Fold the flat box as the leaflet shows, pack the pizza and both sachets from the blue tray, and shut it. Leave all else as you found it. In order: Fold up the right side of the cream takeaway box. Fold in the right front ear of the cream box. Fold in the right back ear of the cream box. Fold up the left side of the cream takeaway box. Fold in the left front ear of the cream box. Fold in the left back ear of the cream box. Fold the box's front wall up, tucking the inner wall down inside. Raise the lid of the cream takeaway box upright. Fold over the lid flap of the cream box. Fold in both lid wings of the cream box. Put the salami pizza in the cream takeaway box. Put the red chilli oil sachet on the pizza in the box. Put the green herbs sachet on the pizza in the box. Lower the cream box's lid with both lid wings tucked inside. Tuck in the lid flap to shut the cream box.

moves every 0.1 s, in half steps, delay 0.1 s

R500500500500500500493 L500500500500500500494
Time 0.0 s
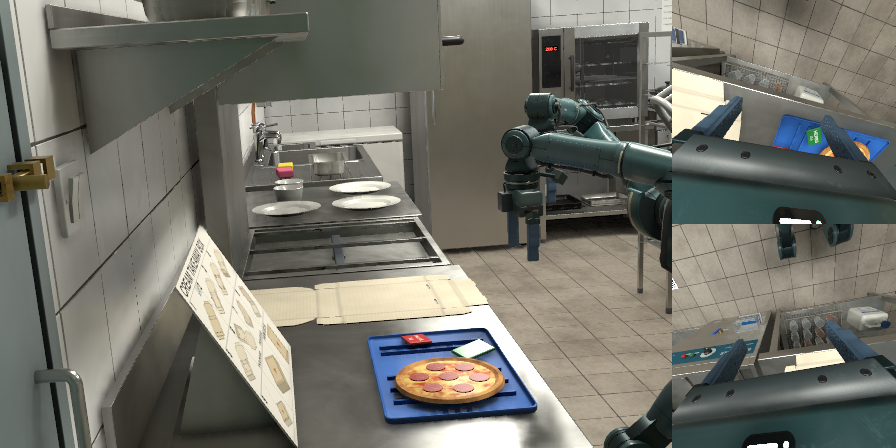C512 R618598732500600500510500400110e660560793 L586608642500600499509499400110e648566601

R487506493500524500500 L497504504500476500500
R469518482500562500487 L490510508500438500489
R456524473500584500500 L486514511500416500500
R453526470500592500482 L487516514502410500494e496490522
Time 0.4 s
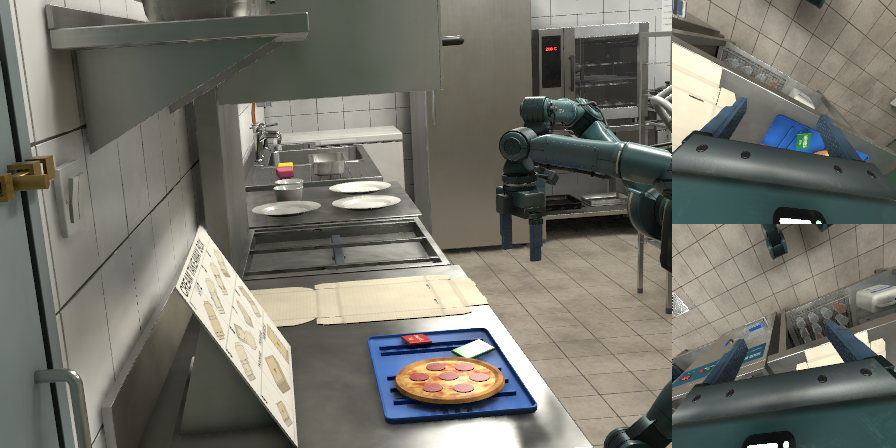C512 R612601728500600500471500404099e657557788 L584610644501600499547499412098e647566604

R455524471500592500500e473488460 L487516514502410500500
R454524473500592500493e464502465 L487514514500408500494
R452526472500592500500e466504465 L487516514500408498500
R452526472500592502493e468504463 L487516514500410500494
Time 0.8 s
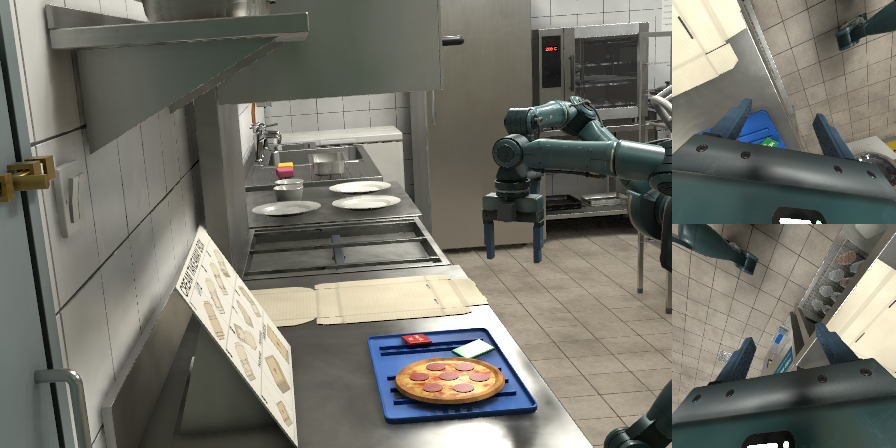C512 R602607722501600500416501446083e650556779 L581613647501600500593499462086e646564609

R455524471502590502500e468504463 L488514512500410500500
R456524473500590500493e471504460 L487514514500410500494
R454526473500592500500e472506458 L485516513502410500500e489510512
R454526473500592502494e466516463 L487516514500410500494e488512510
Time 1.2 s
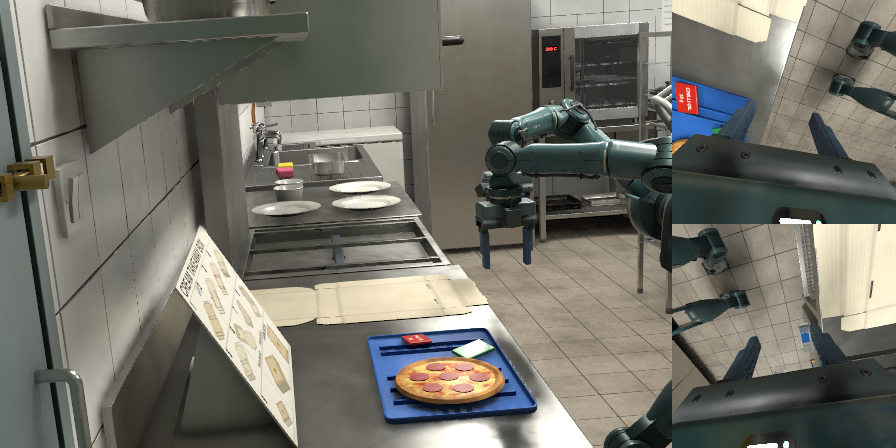C512 R592612716501600500401501514069e643558770 L579617650500600500595500530074e645565613

R455524471500590502500e466516463 L488516512500410500500e488514510
R455524471500592502493e467522459 L487514514500410500494e489512512
R455524471502590500500e470522457 L487516514500410500500e489512514
R454524473500592500493e468526457 L487516514500410500494e487514514
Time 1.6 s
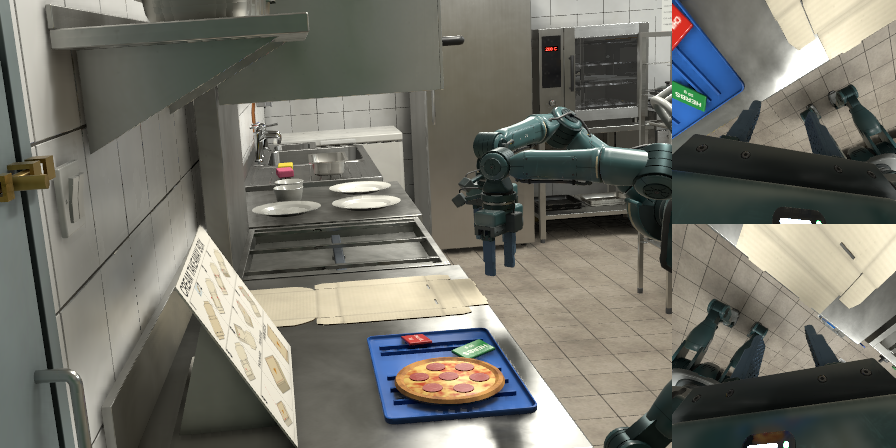C512 R583617710500600500427500568056e637561764 L576620652500600500562500579062e643567615

R454524473500590502500e474522456 L487514514500412500500
R458524476500582502500e475524459 L488514512500418500500e491510515
R469516482500562502500e479524471 L492510509500436500500e491512506
R483508491500532500500e489514486 L495506505500466500500
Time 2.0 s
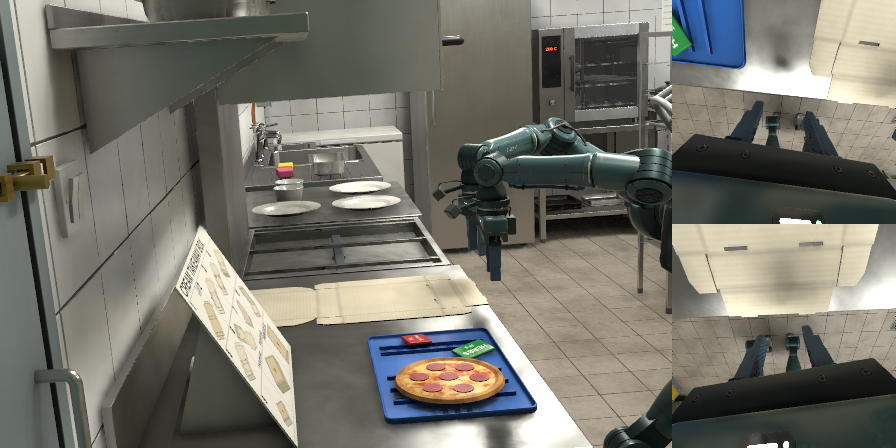C512 R573622705500600500482500598049e631566754 L573623655500600500502500600056e640569619

R494502497500514500500e495504493 L498502502500488500500
L500500500
R500502500 L500500500500500500500
L500500500
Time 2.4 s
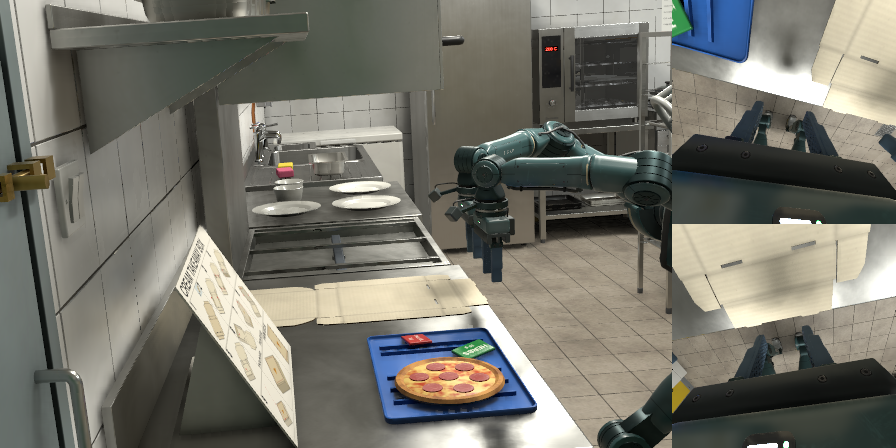C512 R572623704500600500493500600049e629568752 L573623656500600500492500600056e639570619

R500500500
B504498500
B513493498
B526486496
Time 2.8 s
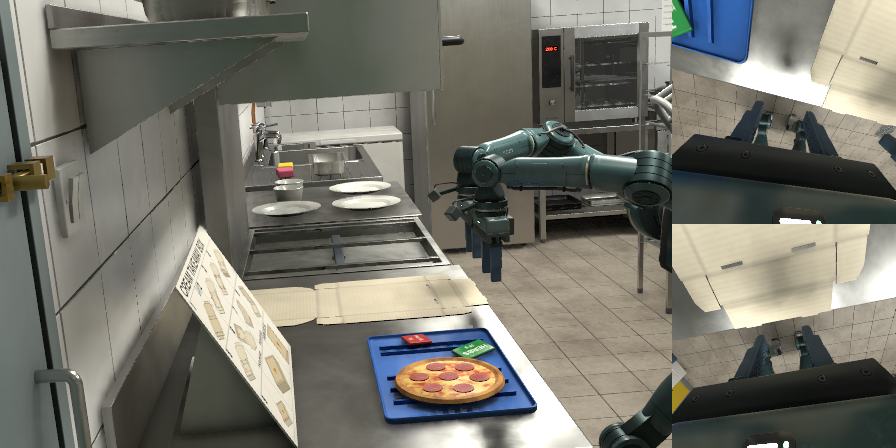C512 R570623705500600500493500600049e627568753 L571623657500600500493500600056e637570621

R496504501500500500500 B537480495
B546476494
B551473494
R500500500 B552472493
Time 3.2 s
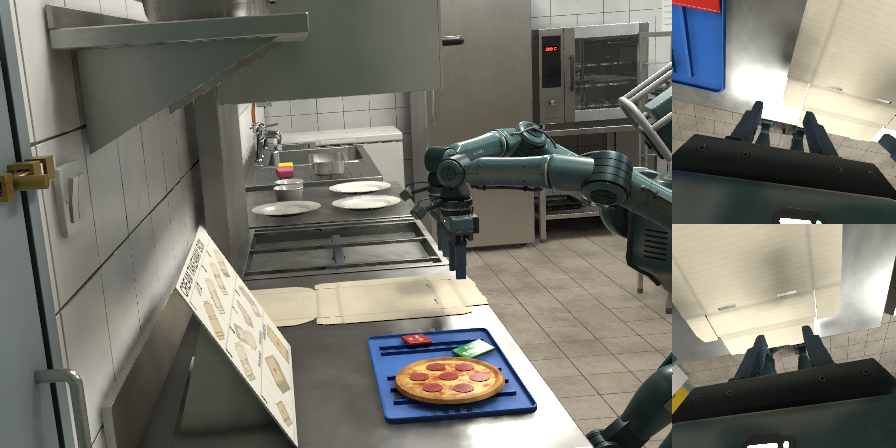C512 R553623714500600500494500600049e614568760 L553623666500600500494500600056e622570627

B549474493
B543477494
B535481496
B524487497
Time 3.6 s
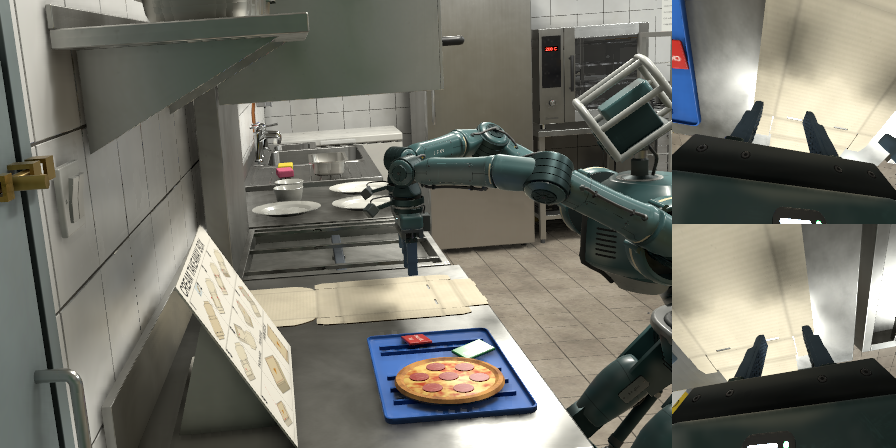C512 R531623727500600500496500600049e593568771 L531623679500600500496500600056e598570639

B511494499
hold
hold
hold
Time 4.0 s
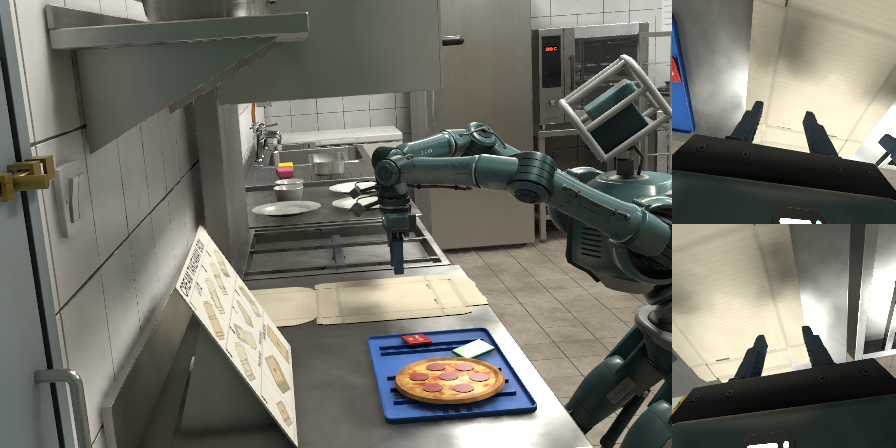C512 R527623729500600500496500600049e587568775 L526623681500600500496500600056e591570642

hold
hold
hold
R525506509492500500494 L499538516
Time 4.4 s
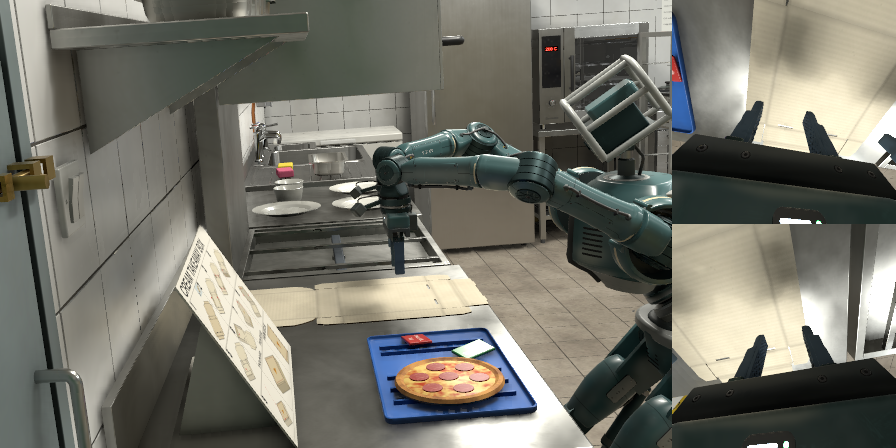C512 R527623729500600500496500600049e587568775 L526623681500600500496500600056e591570642

R549512520486500499488 L498578532
R558512526484500499500 L498592540
R559510522482498499493 L497584536
R559510522482498499500 L500564520
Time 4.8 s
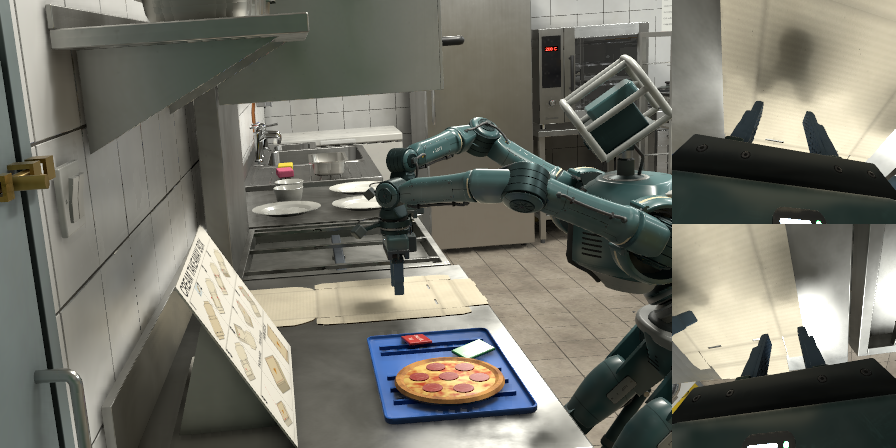C512 R537625733500599490496510599033e591566788 L526639688500600500496500600056e588575644

R557512523484500499494 L501536506
R559512522484500497500 L500518500
R557512521484500497494e538512565 L500512500
R555514521482500499500e543516563 L506514501
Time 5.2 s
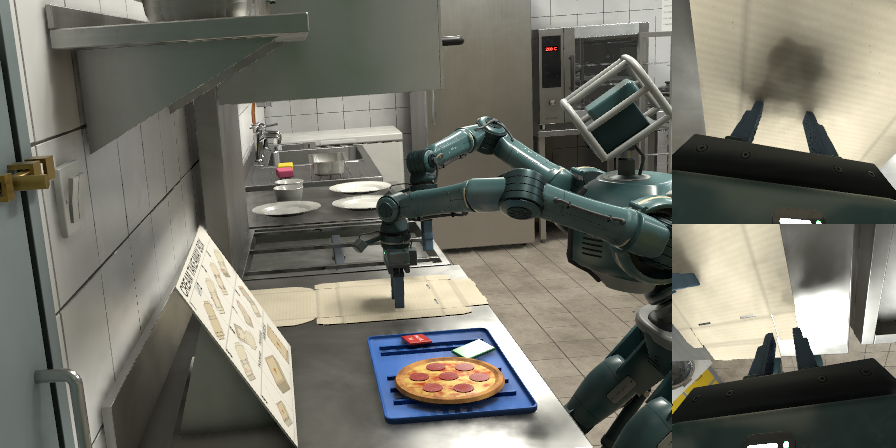C512 R552628739501597476496524597019e601568808 L526645690500600500496500600056e587579645

R557512521482498499494 L520514502
R557512523484498497500 L560514504500498498500
R555512523484500499495 L597514507e532450453
R557514521484500499500e545550562 L613514506e537444454
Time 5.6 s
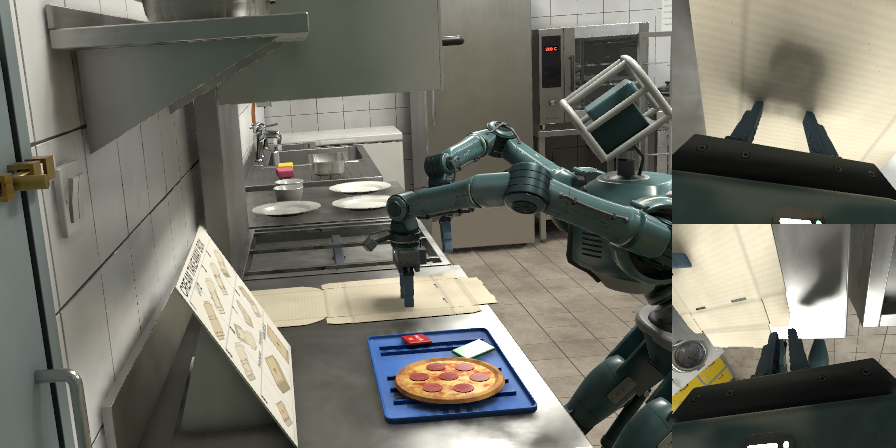C512 R565631744501593463495537593006e611575822 L534645690499600499496501600056e589574641

R485498495504500499500e489490486 L496500501502500500500
hold
hold
hold
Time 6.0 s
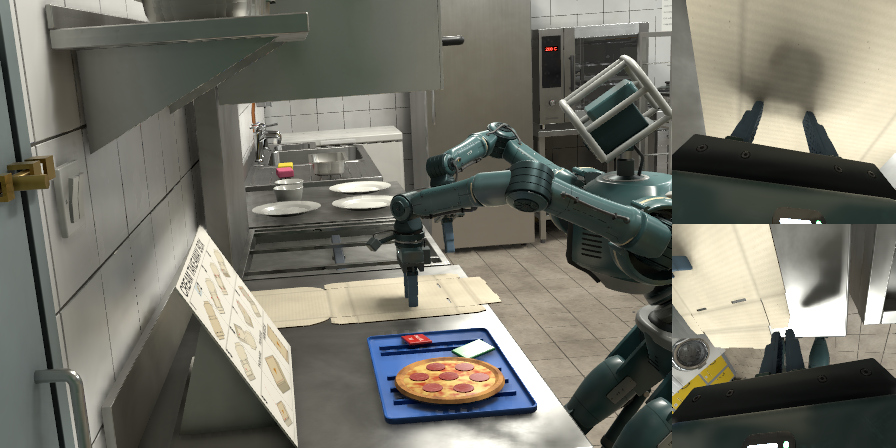C512 R563631743502594465495535593006e610574820 L534645690499600500496500600056e589574641

hold
R509502504496500501504 L498506498500498500500
R523504509494500501505 L500510498500496500500
R528506512492500498500 L504512499500496498500
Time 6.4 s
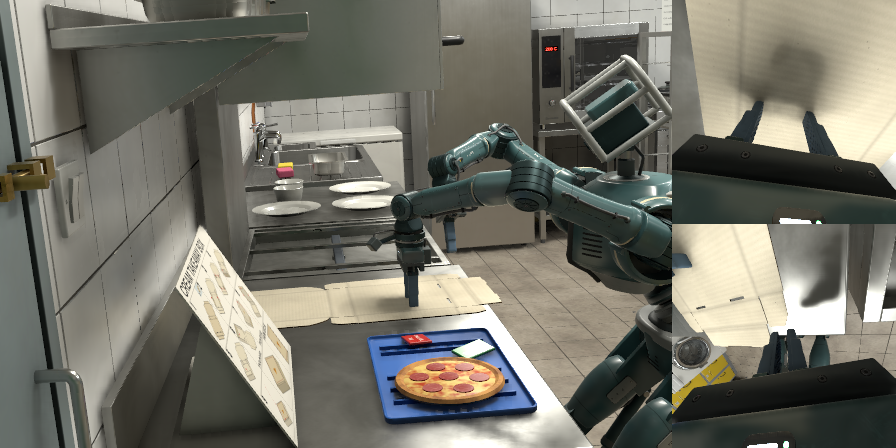C512 R565631744501593462495538592011e612575823 L534645690499600499494501600056e589574641

R526508511492498498496 L514512501
R526508513492498500500 L538512503
R526506511492500500500 L562512504
R526506511492500498500 L573512504
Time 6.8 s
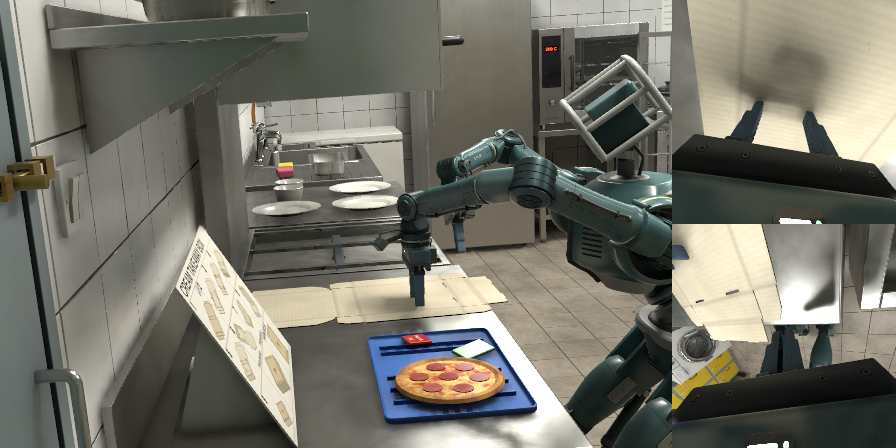C512 R571633747502590456495544590005e618581829 L541645690499600500493500600056e592571638

R526506511492500498495 L575512504
R526508511492500498500e524540525 L575512504500502498500
R525510509492500498500e520546524 L575512504
R517518505 L577512505
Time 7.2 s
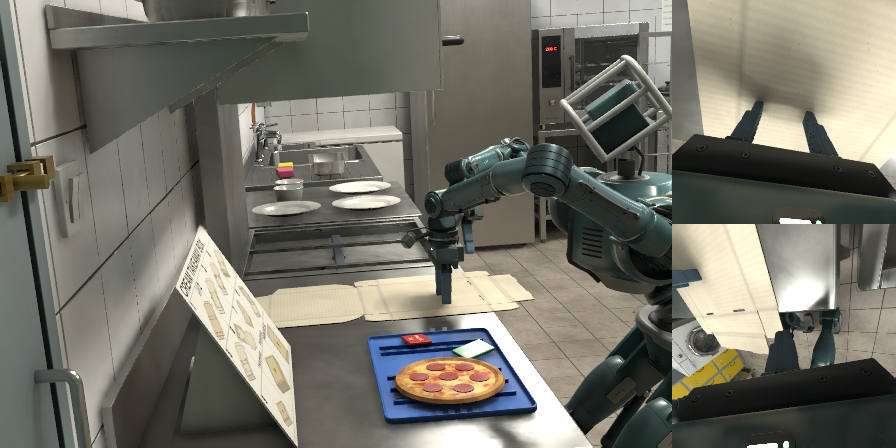C512 R577635749502587451495549587000e623589835 L556645691498600499494500600056e597565633

R510524500498498500500 L573512504
R503528496 L553512502
R501528496500500500500 L533512500
R500518498
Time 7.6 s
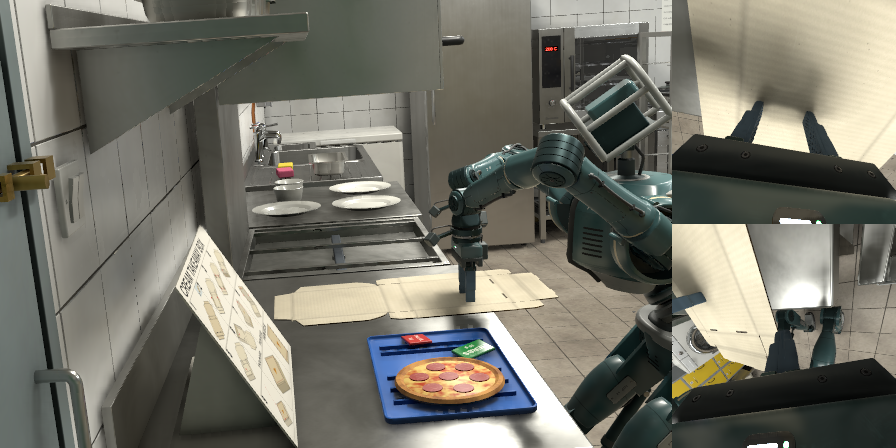C512 R579640749503587450495550586000e624591835 L566645692498600499494501600056e600561631

R500506500 L508512500
hold
hold
R499532496 L502514500
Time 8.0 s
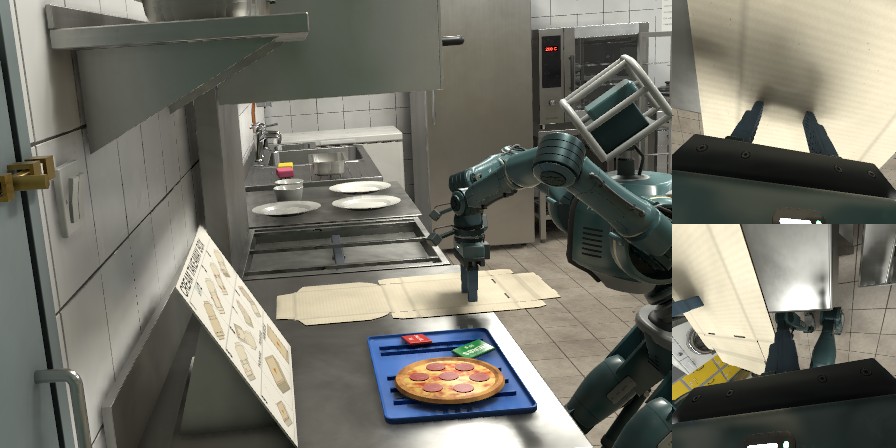C512 R579641749503587450495550586000e623592836 L566645692499600499494501600056e601561631

R500558490e484520497 L500516500
R500544480e479512494
R500510469
R501478474
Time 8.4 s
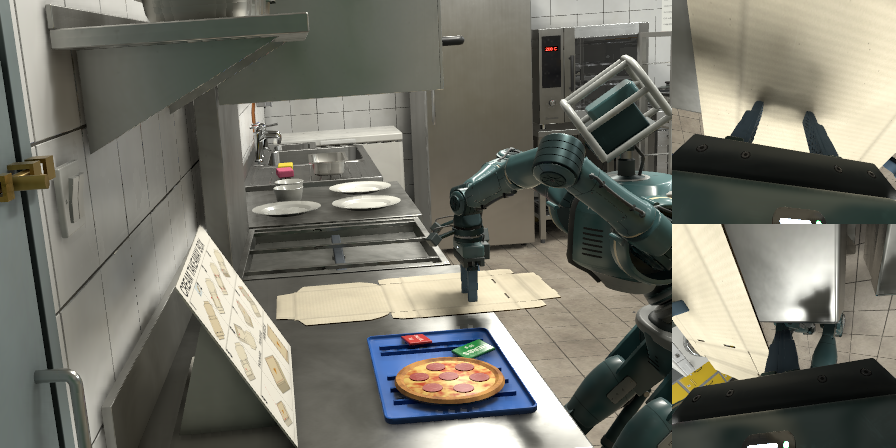C512 R579649746503587450495550586000e620594835 L566645692499600499494501600056e601561631

R499456484
R498450477
R499454465
R499466451 L500516502
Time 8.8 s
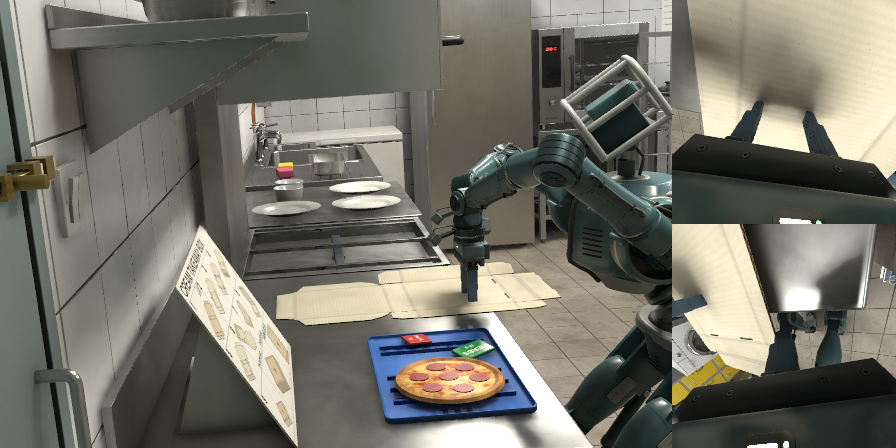C512 R579640740503587451495549587000e616589831 L566645691499600499494501600056e601561630

R501482441
R503508433498500500500
R502526435e453474456
R502526456 L500516502502500498500
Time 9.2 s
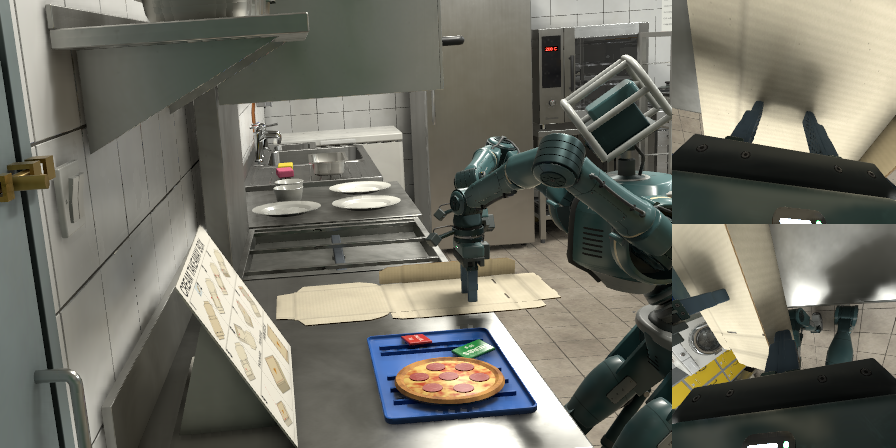C512 R580638729502587450494550587000e610584826 L566645691499600499494501600056e601561631

R501514486
R499494518
R495482546
R495488566
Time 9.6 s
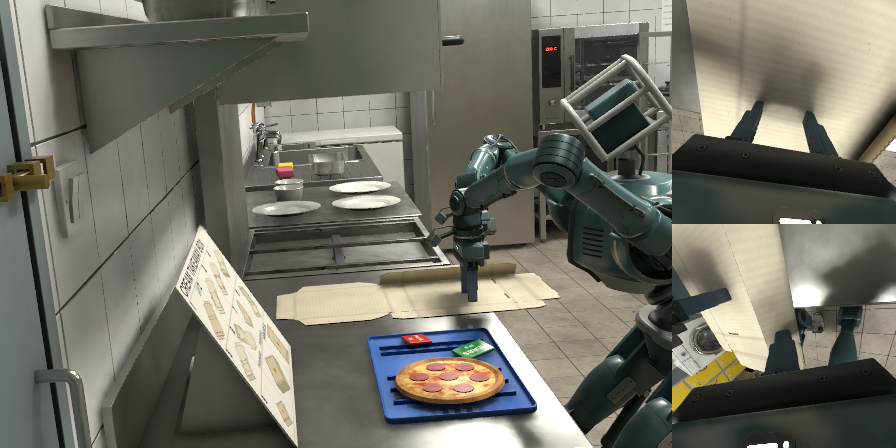C512 R580638729503587450494550586000e608582823 L566645691500600499494501600056e600561631

R497500567
R521512541508500500500
R547518511518500501500
R558520497522500502500e498474489
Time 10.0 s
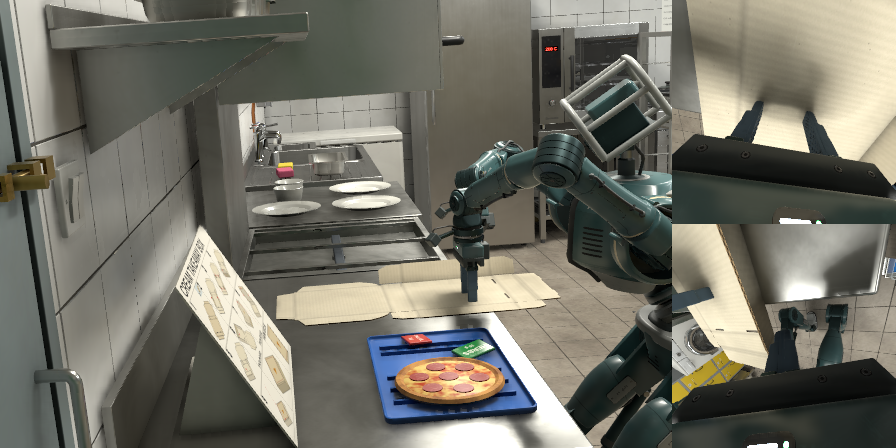C512 R583639740502589454494547588000e617588831 L566645691500600499494501600056e600561630

R554518492520500500500e491468484
R540504473e479462471
R521486453
R499480445
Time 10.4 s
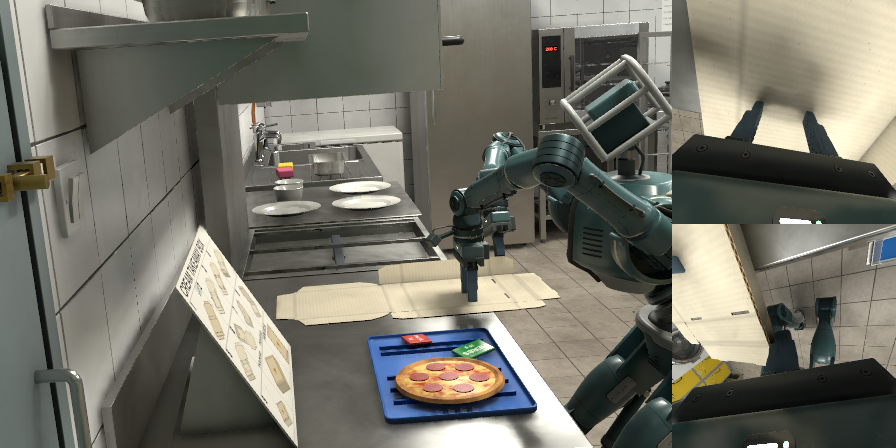C512 R593641735502593464494536593000e615581828 L566645691500600499494501600056e600561631

R480482447500500500500
R461484458
R446490471
R439500490
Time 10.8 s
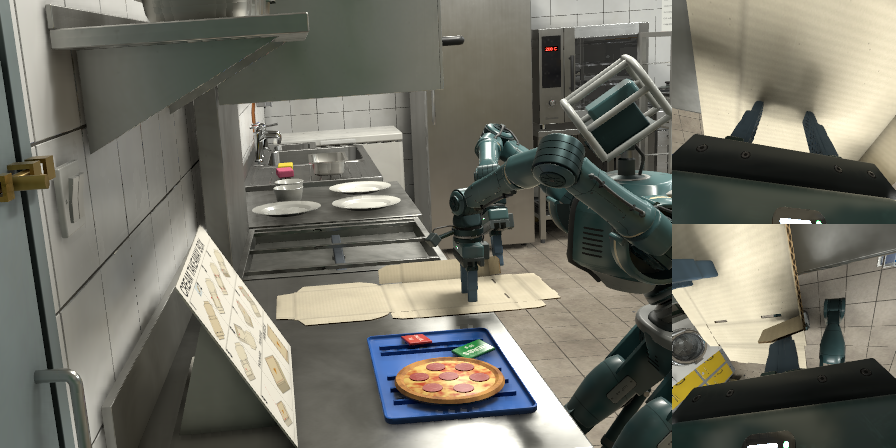C512 R588637725502593464494536593000e606574817 L566645691500600499494501600056e600561631

R440506507
R459506512
R484502509500500500500
R519494498
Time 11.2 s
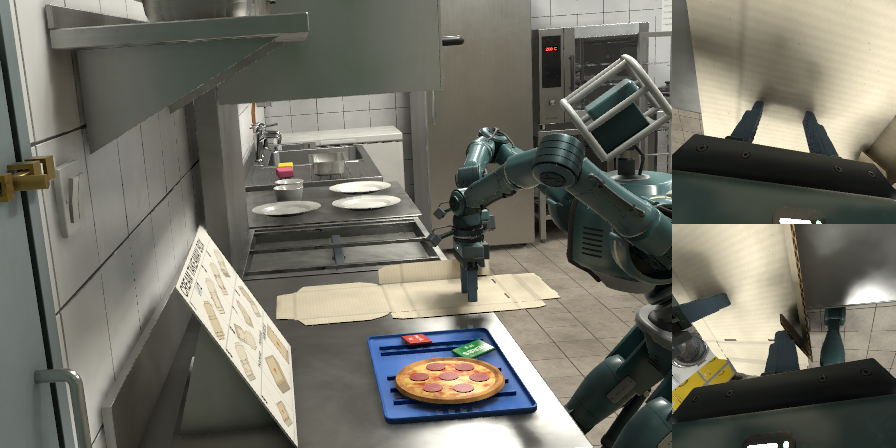C512 R578637726502593464494536593000e602576815 L566645691500600499494501600056e600561631

R547480491e518478500
R556462507 Le499502504
R539450528
R484468530
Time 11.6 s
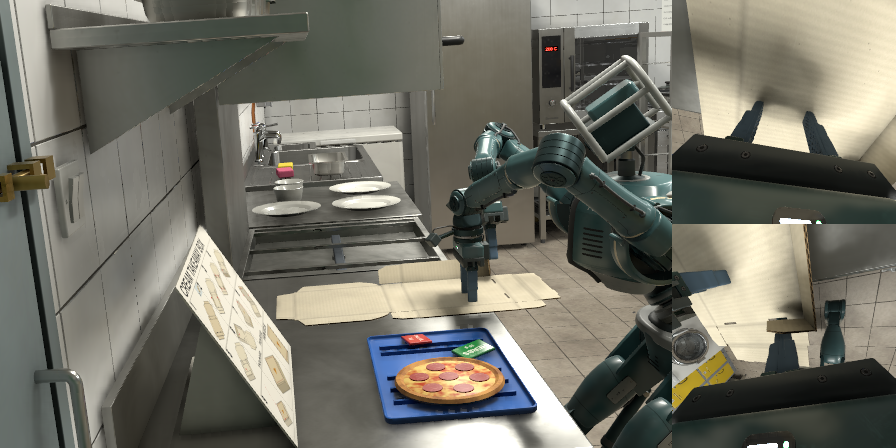C512 R588630728501593464494536593000e609573819 L566645691500600499494501600056e601561631

R427494520
R399508517
R397508517
R397508517e468508475
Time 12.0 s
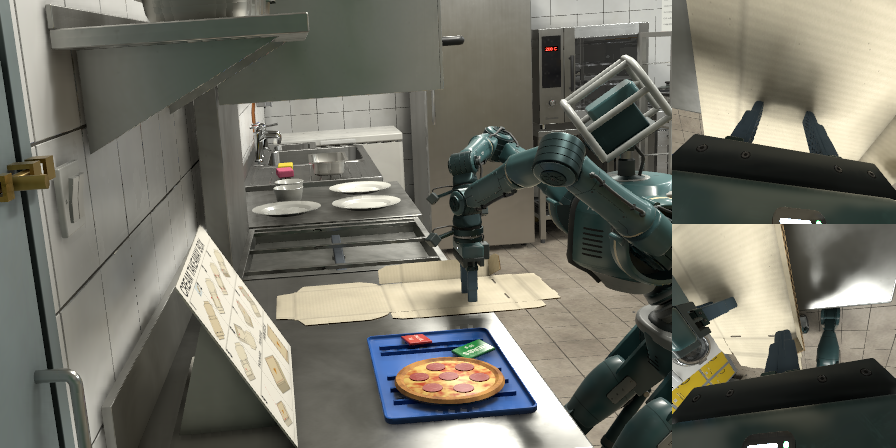C512 R572629731502593464494536593000e606576819 L566645692500600499494501600056e601561631

R399508515e467504471
R399506515
R399508517
R399508515
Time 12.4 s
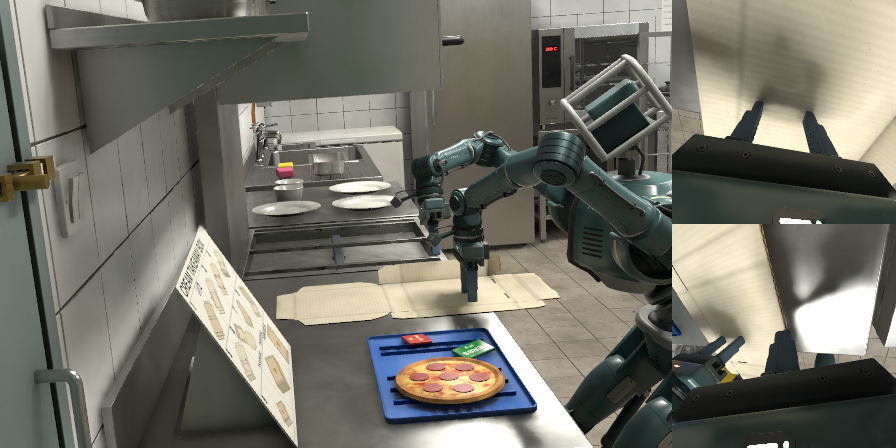C512 R550630735503593464494536593000e599578813 L566645692500600499494501600056e601561631

R400508513
R400510513
R404518510
R434548493
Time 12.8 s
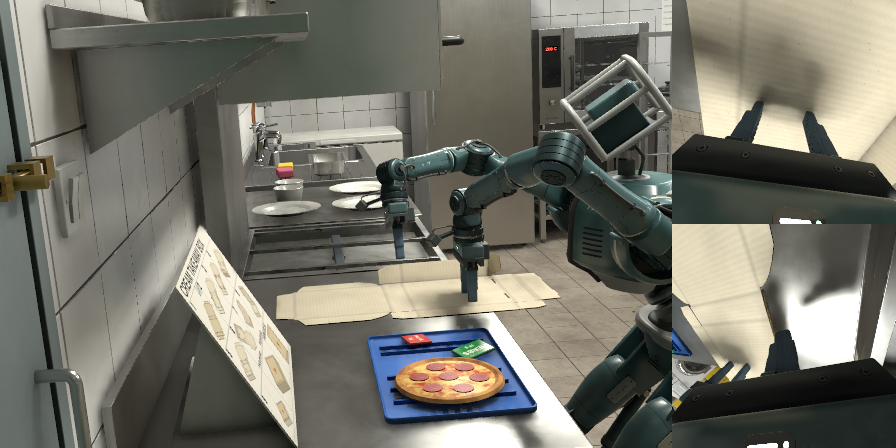C512 R526632738503593464494536593000e587584800 L566645692500600499494501600056e601561631

R467568471
R485540452e481508462
R492498437e485488452
R512476437e494480468
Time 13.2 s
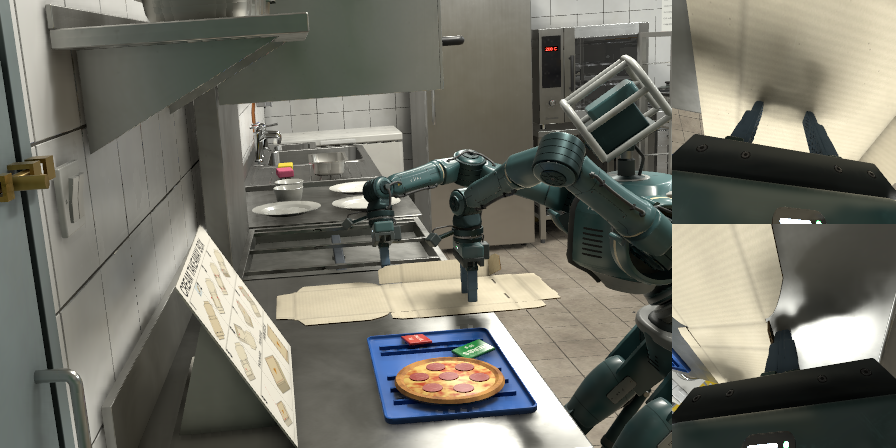C512 R522641731502593464494536593000e583588794 L566645692500600499494501600056e601561631

R537478448
R555486468
R565496490
R562506518
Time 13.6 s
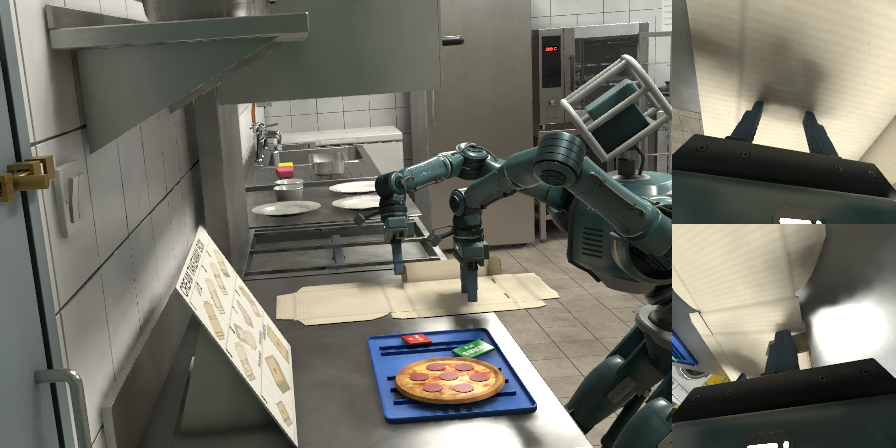C512 R533637721502593464494536593000e585582794 L566645692500600499494501600056e601561631

R552514535
R529512528
hold
hold
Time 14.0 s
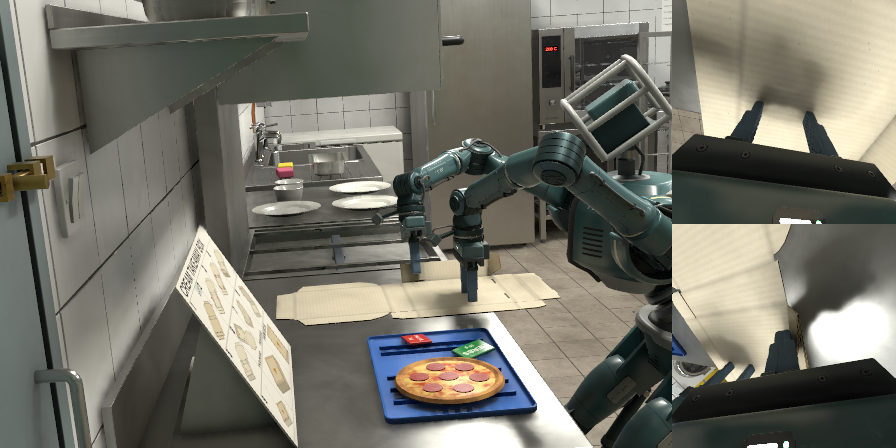C512 R540638726501593464494537593000e589581802 L566645692500600499494501600056e601561631

hold
R473490481
R446474465
R436454483
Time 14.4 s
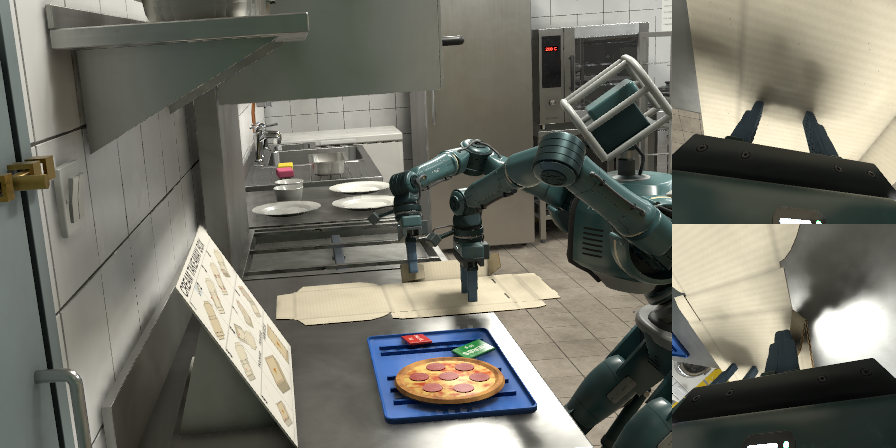C512 R534635722502593464494536593000e586581796 L566645692500600499494501600056e601561631

R451444511504500501515 L500512498502500500493
R499462506522500502500 L509496487508500500500
R550490485540500504526 L518480471516500501485
R574504476546500503500 L528478452524500503500
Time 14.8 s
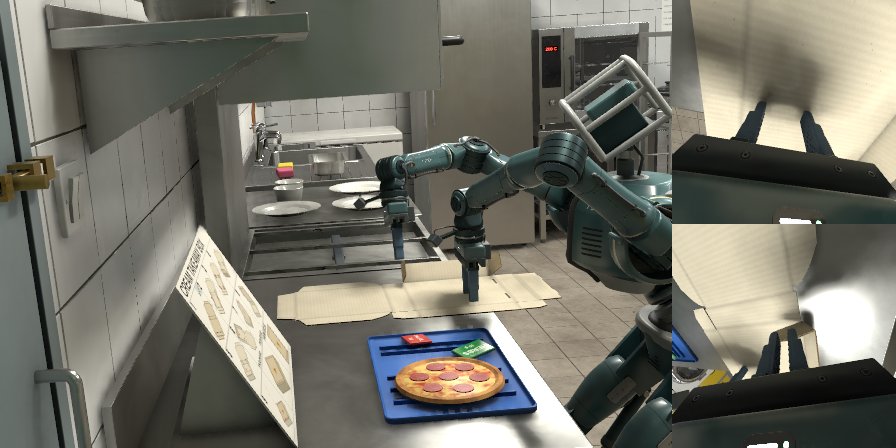C512 R534628722501598479494521598021e586575787 L568643688500600505494495600040e604561624

R577512480542500502522e516448450 L534492441528500501484
R583530483528500501500 L537502438530500502500
R589542483510500500518 L537504436530500502484e565568376
R591550485 L538502438530500502500e572590380
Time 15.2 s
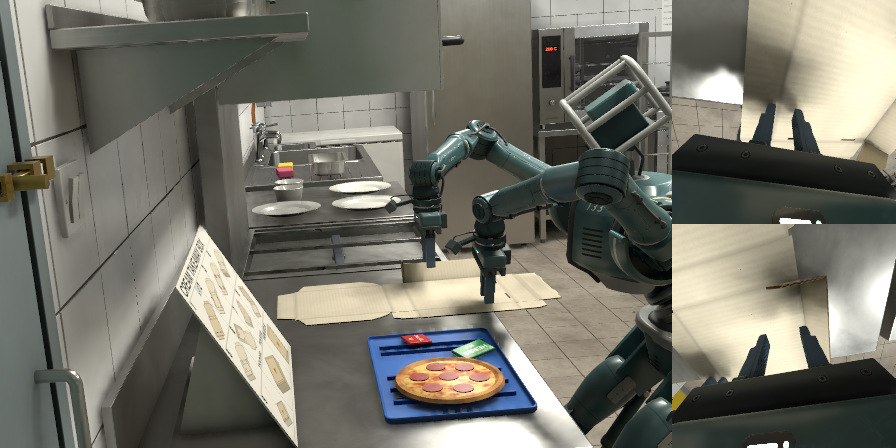C512 R552634718500600501494499600052e589567782 L576642675498596527494473596015e617570598

R580550485498500500500 L537504436530500502484e581600396
R551532490 L535504437528500501500e590596414
L531504445524500501500
L521504465514500501500
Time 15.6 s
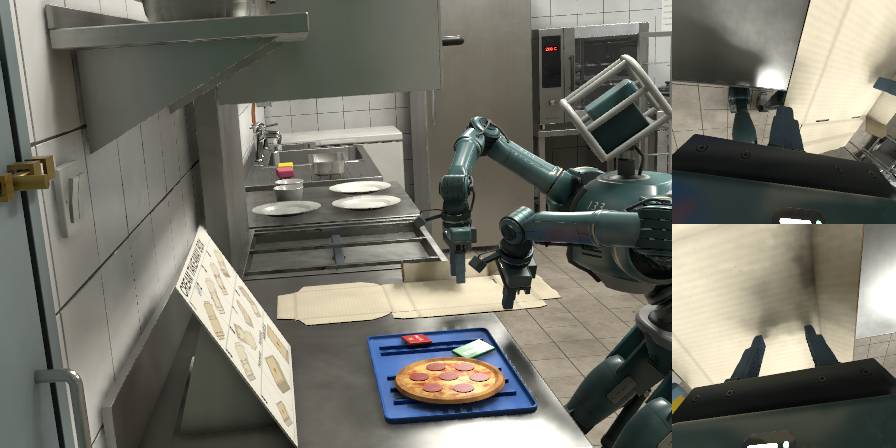C512 R563641716499600500494500600056e590566783 L584643661497588547495453588000e636590579

R500500500 L509502483506500499500
hold
hold
L500500500500500500500
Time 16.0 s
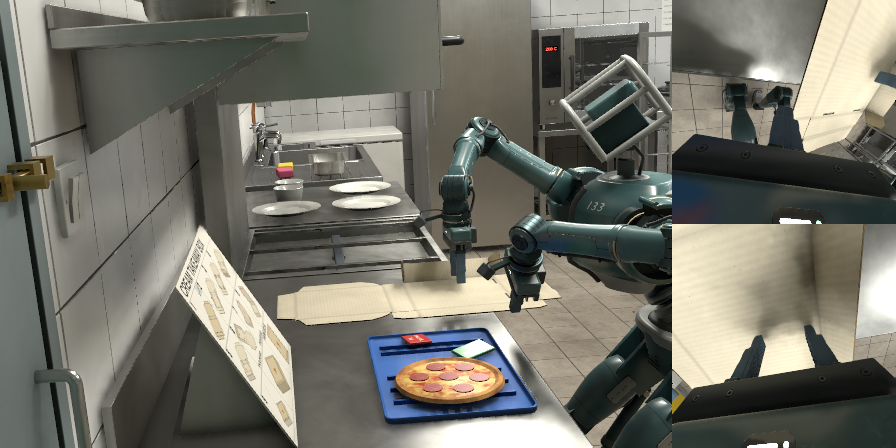C512 R563641716500600500494500600056e590566783 L585643659497587550495450587000e639593577

hold
R500504500 L500504500
R502522498 L501530504
R505538497 L502552509e488520500
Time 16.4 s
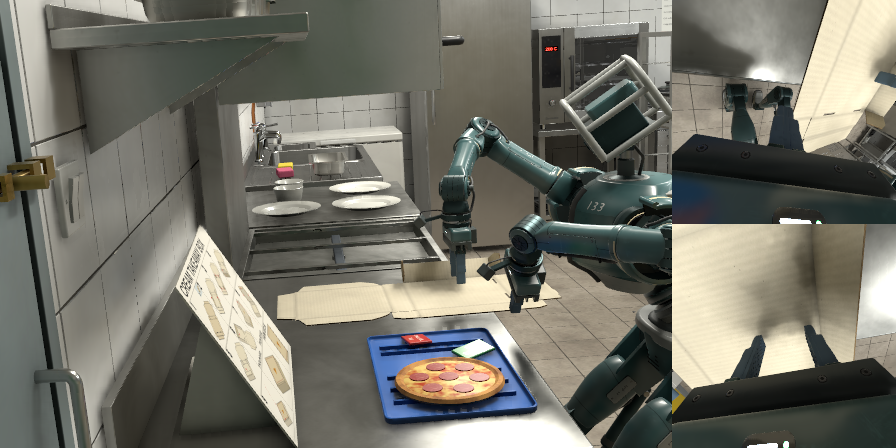C512 R563641716500600500494500600056e590566783 L585644659497587550495450586000e639593577

R502528498 L500538520
L498508530
L497478526
L497456518
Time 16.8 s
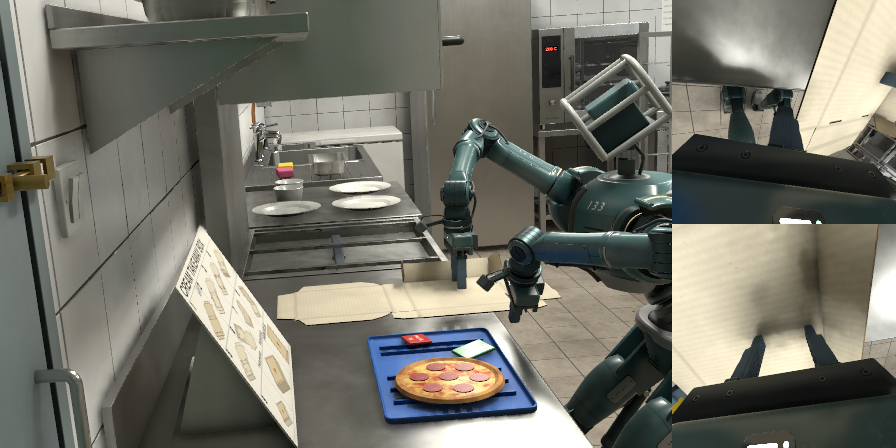C512 R564644716499600500494500600056e589567783 L585650664497587550495450587000e635594578

L496448522
L495452536
L494466550
L493484558e460462529
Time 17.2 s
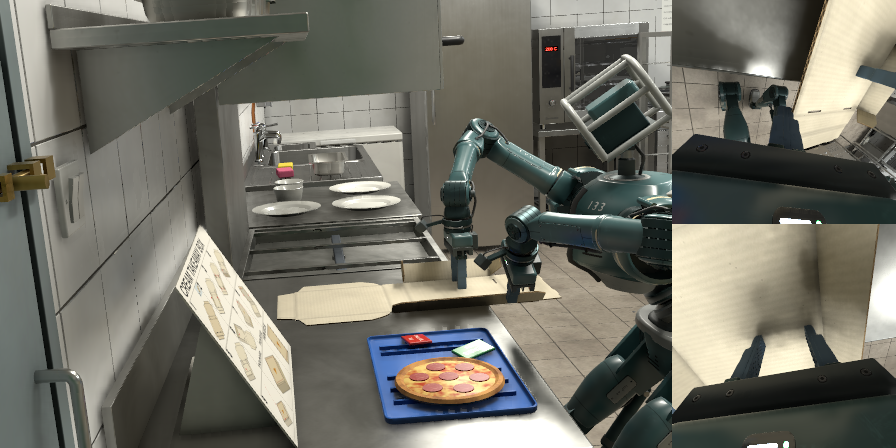C512 R564644716499600500494500600056e589567783 L585640669497587549495451587000e632590581

L494506564
L494524564
L496526544
hold
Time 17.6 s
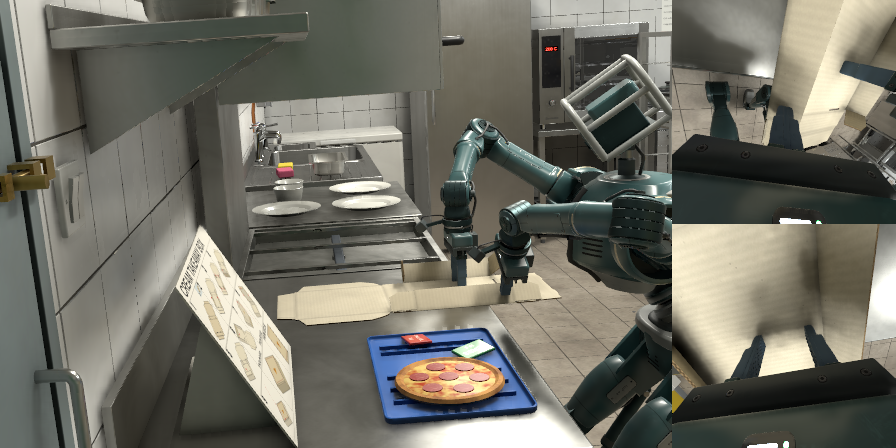C512 R564644716499600500494500600056e589567783 L584641681497587549495451587000e622583588

L499494485
L500482457
L502488435
L507500434
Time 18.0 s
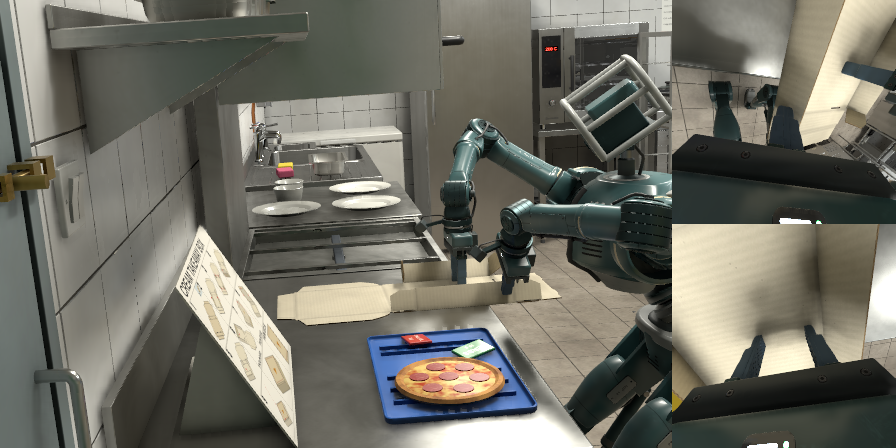C512 R564644716499600500493500600056e589567783 L584639676497587550495450587000e625584585

L526512462492500498500
L546518495482500499500e510486500
L557520511478500498500e494474511
L554518517480500498500e485470515
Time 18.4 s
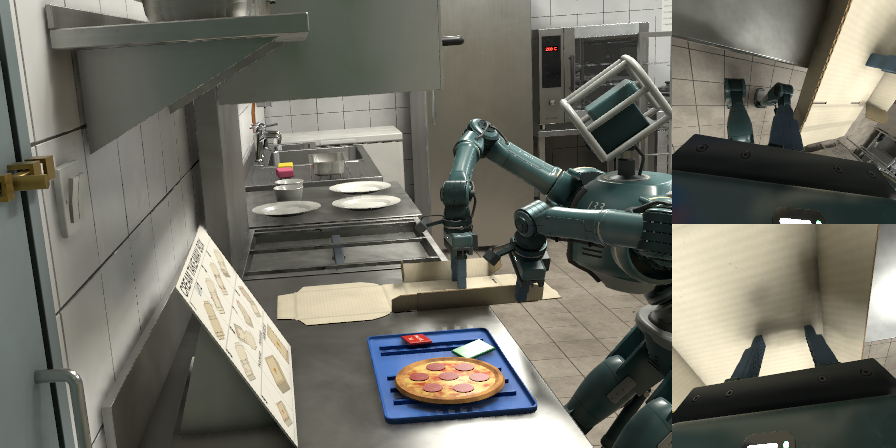C512 R564644716499600500493500600056e589567783 L592641670497591542495458590000e632588581

L537504532e475460526
L515486548
L494480554
L474480552
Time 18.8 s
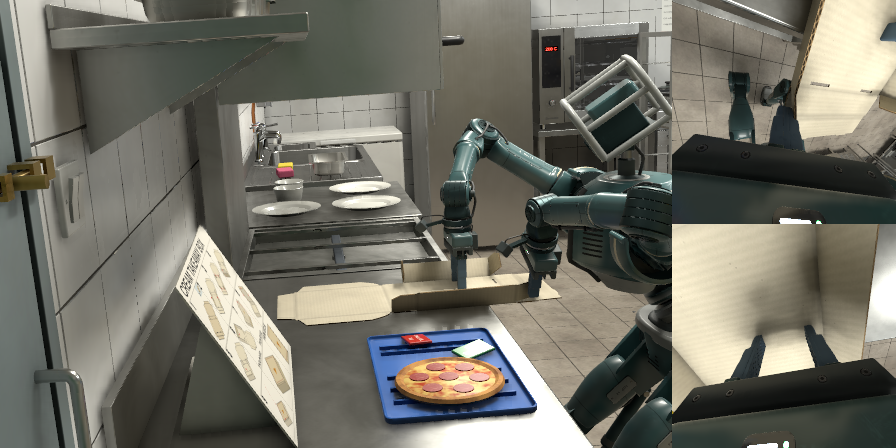C512 R564644716499600500493500600056e589567783 L598641677497593536495464593000e627580586

L456484538
L443490522500500500500
L439498500
L441504487
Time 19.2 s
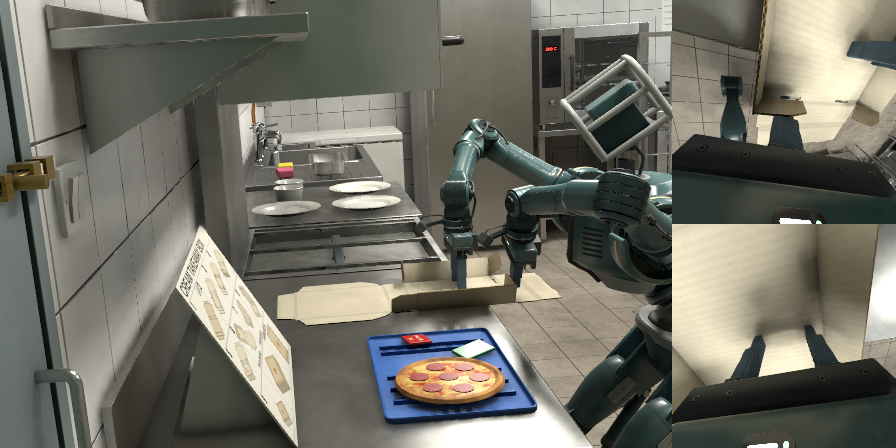C512 R564644716499600500494500600056e589567783 L587638684498594535495465593000e616575595

L460506484
L485504491
L519494506
L546480515e518478501
